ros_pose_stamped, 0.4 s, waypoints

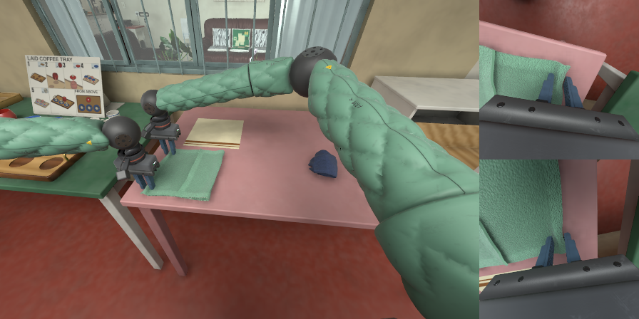R 784 186 16, 0 0 -100, 26 97 0, 21. L 604 236 16, 0 0 -100, 25 97 0, 21. Base. Camera 145 -8 494, 75 -11 -65, -15 -99 0
right_pose: {position: {x: 0.7841, y: 0.1864, z: 0.0156}, orientation: {x: -0.129, y: -0.992, z: -0.001, w: 0.000}}
right_gripper: {position: 0.0214}
left_pose: {position: {x: 0.6042, y: 0.2362, z: 0.0155}, orientation: {x: 0.125, y: 0.992, z: 0.000, w: 0.001}}
left_gripper: {position: 0.0209}
base: {forward: 0.0000, left: 0.0000, turn_left: 0.000}

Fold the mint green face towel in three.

right_pose: {position: {x: 0.7814, y: 0.1736, z: 0.0124}, orientation: {x: -0.129, y: -0.992, z: -0.002, w: 0.000}}
right_gripper: {position: 0.0060}
left_pose: {position: {x: 0.6012, y: 0.2237, z: 0.0127}, orientation: {x: 0.125, y: 0.992, z: 0.000, w: 0.000}}
left_gripper: {position: 0.0053}
